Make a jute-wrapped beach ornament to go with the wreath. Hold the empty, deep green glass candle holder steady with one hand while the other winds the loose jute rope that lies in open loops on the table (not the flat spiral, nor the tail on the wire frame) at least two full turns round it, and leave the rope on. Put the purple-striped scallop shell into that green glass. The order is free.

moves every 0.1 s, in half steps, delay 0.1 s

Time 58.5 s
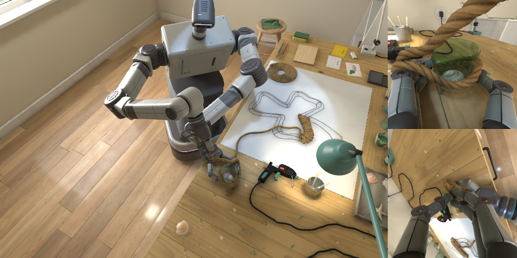C551 R505696375528587460456549575000t500490646i512509647m488503645e411682439 L528727371557517420418500442062t500542646i512461646m488464646e560670469

R471520503508514497500
R486508503505508498500
R497500503
hold
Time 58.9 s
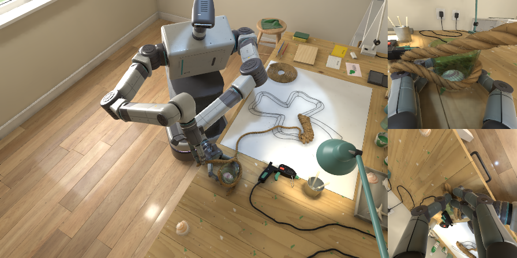C551 R500700375527588462464546581000t500490646i512509647m488503645e408684440 L528727371557517420418500442062t500542646i512461646m488464646e560670469

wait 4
R503496503
hold
hold
hold
R498508504501500503500 Lt500485498i500511499m500511499
R496522505505500504500 Lt500494499i500503500m500502500
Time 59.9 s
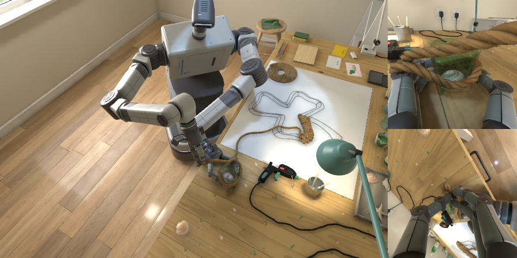C551 R500700375527589462464546581000t500490646i512509647m488503645e408684440 L528727371557517420418500442062t500542646i512461646m488464646e560670469

R496532505507500505500 Lt500504500i500495500m500492500
R497532503505500504500 L500496504t500507500i500492500m500488500
R497528503505500504500 L494494513t500508500i500492500m500488500
R495522502505500504500 L486494522m500493500
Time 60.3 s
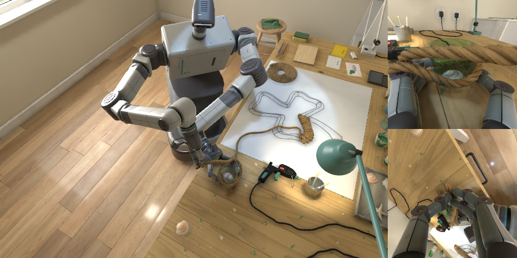C551 R499707375524591466462542583000t500490646i512509647m488503645e408686440 L528727372557517420418500442074t500546646i512455647m488456647e560669469

R496514500505500504500 L481494529t500502500i500496500m500498500
R498508499505498504500 L480494531
R499504497505498504500 L481492533t500499500
R499506497505498504500 L479490539
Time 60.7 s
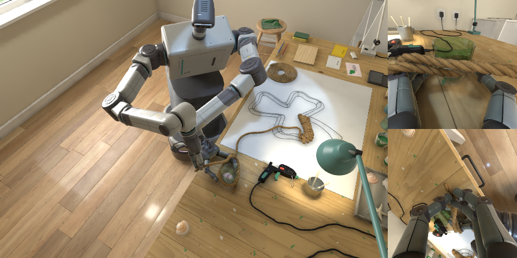C551 R498711375522593469460537584000t500490646i512509647m488503645e410687439 L524726377557518420418500442081t500550646i512451647m488452647e559668470

R497512492503496503500 L477488542
R497518488502494505500 L473486547i500501500
R497524481502492505500 L473484547
R499526478502490505500 L474480545
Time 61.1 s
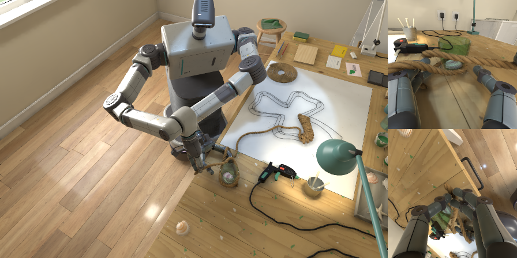C551 R497714372520594472457534584000t500490646i512509647m488503645e411687439 L518725385557517420418500442081t500549645i512451647m488452647e558665470

R498528475502490505500 L480480537
R500526474499490506500 L483482530
R508522471498488506500 L491488520
R516518468496486505500
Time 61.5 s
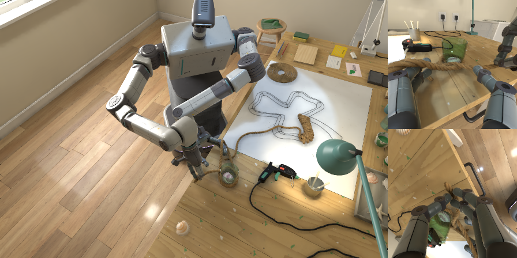C551 R497721367518595475450531581000t500490646i512509648m488503645e415688438 L514722392557517419418500442080t500549645i512452647m488452647e557663471

R520516463494484504500
R525512463493484501500 L502496501i500501500
R523510466493486501500
R520508474493490501500
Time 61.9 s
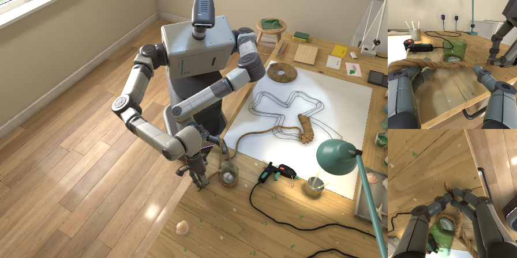C551 R501725359519595473440533573000t500490646i512509648m488503645e422688436 L514721392557517420418500442080t500549645i512452647m488452647e557663471

R513504486496494500500
Li500500499
hold
hold
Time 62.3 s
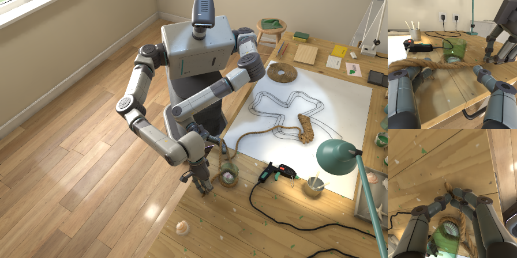C551 R503726356520594472437534570000t500490646i512509648m488503645e424689436 L514721392557517420418500442080t500549645i512453646m488452647e557663471

R509496499500492500500 L500498504506500502500i500499500
R517496496499484497500 L500498504512502507500
R525498493500478496500 L499498506520504515500i500498500
R527498492500476496500 L497498507527504518500
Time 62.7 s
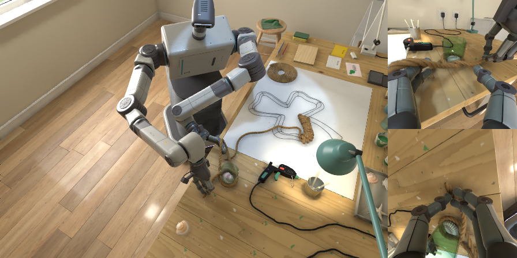C551 R505726355523594473433535566000t500490646i512509648m488503645e426689436 L514722393556524420418500443080t500549646i512452646m488452647e560662471

R531498494502474496500 L496496509533504521500i500499500
R529498493500474496500 L496496509532506522500
R529500493500474496500 L494496508532506522500
R529500493498474495500 L494498508534506521500
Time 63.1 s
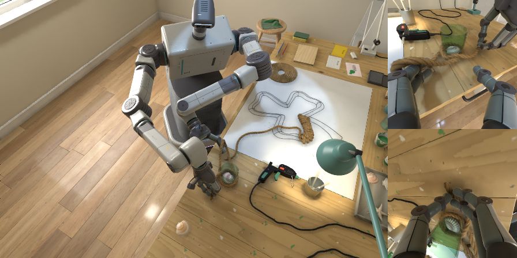C551 R511726353530593479423536553000t500490646i512509648m488503645e433689435 L513722394547548426416500446081t500549646i512452646m488452647e568662471

R530498496496472494500 L496498509534506521500
R529498497494470493500 L496496509533508521500
R529500497492470492500 L496494509533508521500
R529500497492470492500 L494494508530506517500
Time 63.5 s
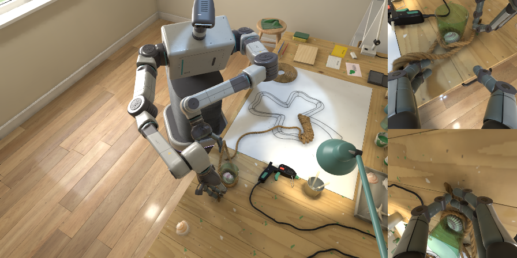C551 R518727351537591484416541535000t500490646i512509648m488503645e439689435 L511723396535570438413500450081t500549646i512452646m488452647e575664471

R529500499492470492500 L492496514522506514500
R529498504492470492500 L485496520516506509500
R526498505492474494500 L481494529511506505500
R524500506492476494500 L475492533507506503500
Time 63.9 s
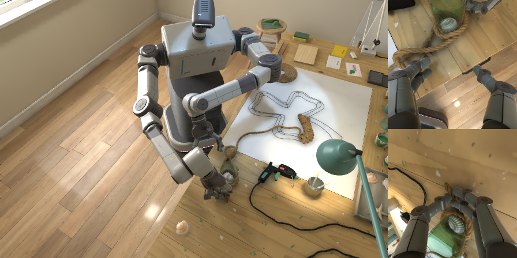C551 R524728351545588488413547515000t500490646i512509648m488503645e445689435 L508723399527582449411500454081t500549646i512452646m488452647e576666471

R523500508493480495500 L479488534502508501500
R522500509493480497500 L487480531496510498500
R520500509493482497500 L495462531488512497500
R518500510494486498500 L502450531483514495500
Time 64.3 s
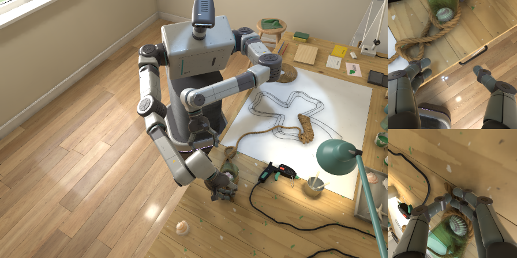C551 R528728351549587491413549499000t500490646i512509648m488502645e448689436 L504720405523582447409500459081t500549646i512452646m488452647e578663472

R509500508496492498500 L506452527483512493500
R504500506 L507466520487508494500
L504480511493504497500
hold
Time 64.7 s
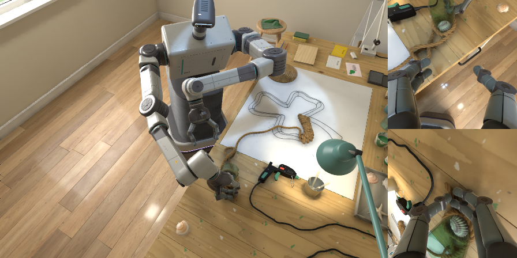C551 R530728352551586492414550493000t500490646i512509648m488501644e449689436 L505712409522575437406500467081t500549646i512452646m488452647e581658474

hold
hold
hold
L504498511494502498500t500502500i500498501m500498500
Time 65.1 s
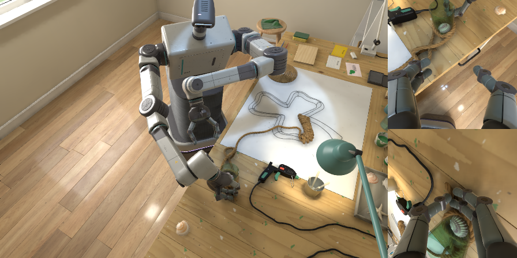C551 R530728352551586492414550493000t500490646i512509648m488501644e449689436 L505712409522574437406500467081t500549646i512452646m488452647e581658474

Rt500502498i500496498m500505502 L507500518486504496500t500506500i500494501m500494500
Rt500496499i500503499m500512503 L510500526479504493500i500495500
R498496504t500492499i500508499m500517502 L513504532473504491500
R496482500t500491500i500510500m500518503 L514506532469506491500
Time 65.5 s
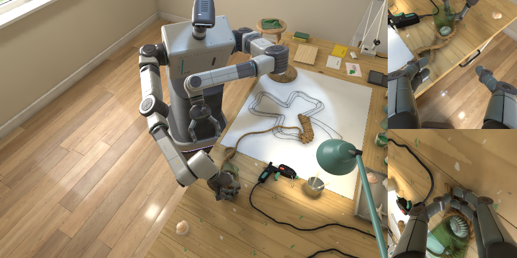C551 R530728352551586492414551493004t500486645i512511647m488504643e449689436 L507712414523565427405500469091t500555646i512446647m488446647e583656475

R490464498497502501500t500494500i500507500m500519503 L517512527467506490500
R490448498493502501500m500516503 L514512517467504490500
R491440501492502503500m500506501 L510510511467502490500
R493434506489502506500m500499500 L506508507469502491500
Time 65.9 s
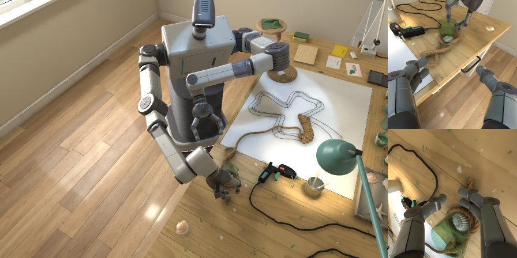C551 R528720350550586488413549493023t500480645i512518647m488523647e448685435 L509715417524545414404500473092t500555646i512446646m488446647e582654476

R496434514485502509500m500496500 L507506505471502492500e468488497
R502430527480504515500m500496500 L506506502478500495500e465478500
R505428544478504521500 L506502501485500496500
R512434564484502526500
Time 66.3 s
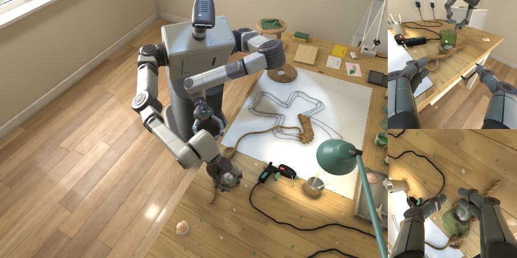C551 R528706355541588476409539489021t500480645i512518647m488519647e441680435 L510716417525529408404500474092t500555646i512446646m488446647e576650476

R513454580497500527500
R517474592508498527500 L501500503500500500500
R516490599514496528500
R515500598518496529500
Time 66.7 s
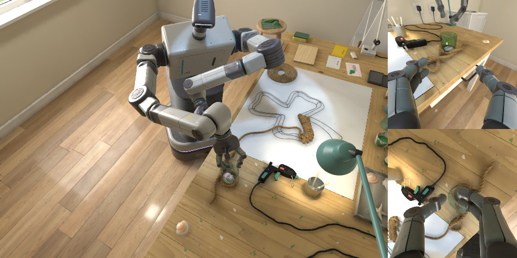C551 R531701372524595478403521488021t500480645i512518647m488518647e442674435 L511716417525528407403500474092t500555646i512446646m488446647e576650475

R514506593519498528500
R512520577518498523500
R509532556518498519500
R505546535517500516500
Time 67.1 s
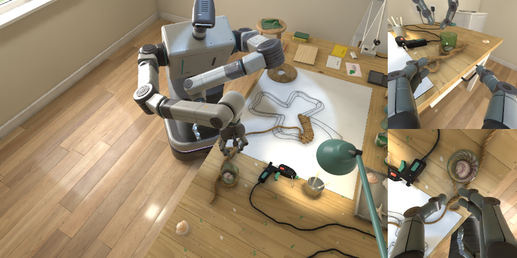C551 R532704388508599490401506489021t500480645i512518647m488518647e448674435 L511716417525528407404500474092t500555646i512446646m488446647e576650475

R502552520514500513500
R502546512511500509500
R501536507510500507500
R502520505
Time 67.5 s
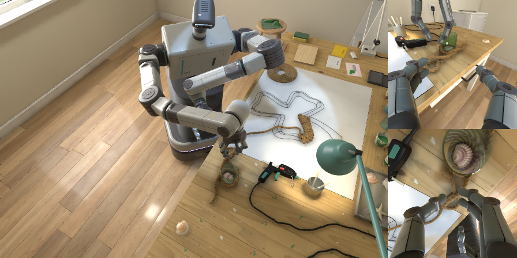C551 R533714391500600499401500489021t500480645i512518647m488518647e452677436 L511716417525528407404500474092t500555646i512446646m488446647e576650475

hold
R499498502
hold
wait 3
R497498501
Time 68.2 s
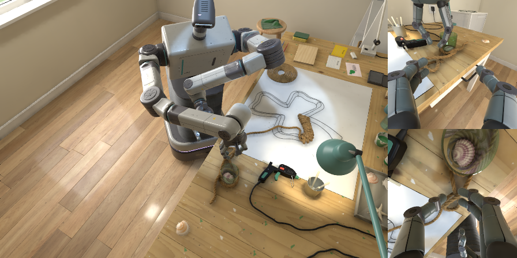C551 R533716391500600500401500489021t500480645i512518647m488518647e453678436 L511716417525528407404500474092t500555646i512446646m488446647e576650475

hold
hold
R500496504
hold
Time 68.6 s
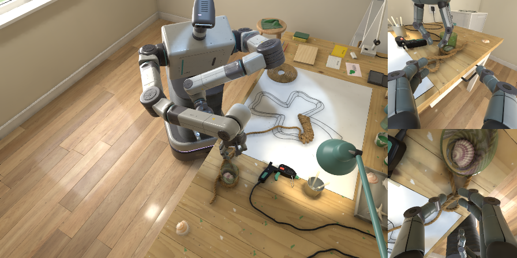C551 R532716390500600500401500489021t500480645i512518647m488518647e452678436 L511716417525528407404500474092t500555646i512446646m488446647e576650475

R500506500
R501524492497498501500
R503538488495496502500
R505540489493496501500
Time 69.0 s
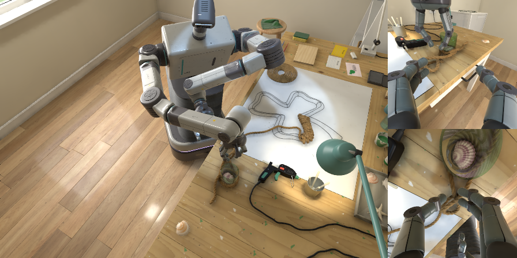C551 R533720389499600498401499488021t500480645i512518647m488518647e453679436 L511716417525528407404500474092t500555646i512446646m488446647e576650475

R503536493
R501530498497500501500
R500522500
R499520502
